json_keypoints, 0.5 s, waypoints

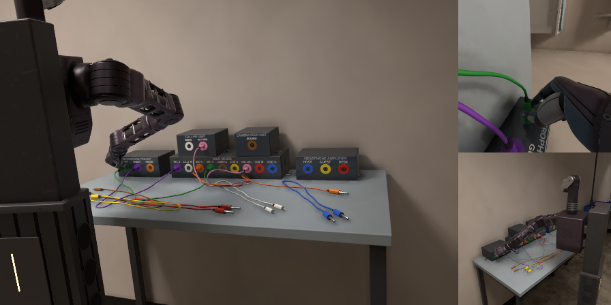R 602 64 49, 73 -17 -66, 23 97 0, 3, tips 18 26 104, 14 47 105, 6 38 53, -8 36 47, -18 35 43. Base. Camera -843 -547 363, 97 12 -19, 10 -99 -8
{"arm": {"points": [513.7, 85.1, 127.3, 599.0, 52.7, 48.6, 604.5, 75.5, 48.6], "thumb": [18.2, 26.4, 104.2], "index": [14.4, 46.9, 105.0], "middle": [5.8, 38.0, 52.8], "ring": [-8.1, 35.7, 46.9], "little": [-18.4, 35.1, 42.7]}, "base": [0.0, 0.0, 0.000]}

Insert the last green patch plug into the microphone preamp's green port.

{"arm": {"points": [504.6, 88.2, 126.1, 589.0, 49.9, 48.0, 597.1, 82.8, 48.0], "thumb": [13.7, 21.3, 104.3], "index": [12.9, 56.3, 105.2], "middle": [5.8, 38.0, 56.5], "ring": [-8.1, 33.2, 51.0], "little": [-17.9, 33.6, 45.8]}, "base": [0.4, -0.1, 0.000]}
